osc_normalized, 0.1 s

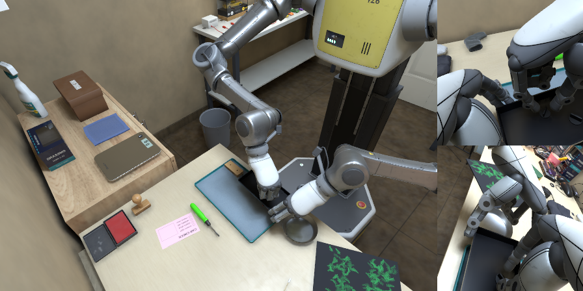R 533 71 75, -2 -6 -100, 35 93 -7, 4, tips 16 36 134, 17 66 135, 7 47 77, -11 44 68. L 521 128 59, -3 -46 -89, -100 -1 4, 82, tips 11 -2 134, 26 -100 135, 7 -100 135, -11 -47 60. Base. Camera 919 392 777, -40 -59 -70, -77 63 -8

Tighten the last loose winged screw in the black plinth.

[0.005, 0.000, -0.002, 0.009, 0.012, 0.285, 0.84, 0.000, 0.000, 0.000, 0.000, 0.000, 0.000, 0.000, 0.000, 0.000, 0.000, 0.002, 0.006, 0.000, 0.000, 0.000, 0.000, 0.000, 0.000, -0.30, 0.000, 0.000, 0.000, 0.000, 0.000, 0.000, 0.000, 0.000, 0.000, 0.000, 0.000, 0.000, 0.000, 0.000, 0.000]
